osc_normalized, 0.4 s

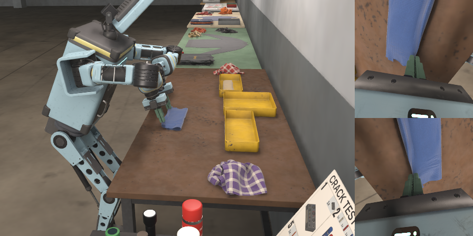R 371 -105 34, 32 0 -95, 95 -3 32, 2. L 375 86 32, 34 0 -94, -94 -3 -34, 2. Base. Camera 661 -1750 701, -12 92 -37, 99 12 -1

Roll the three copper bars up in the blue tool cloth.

[-0.012, 0.000, -0.064, 0.001, -0.020, 0.000, 0.99, -0.008, -0.001, -0.062, 0.007, -0.019, 0.001, 0.99, 0.000, 0.000, 0.000]
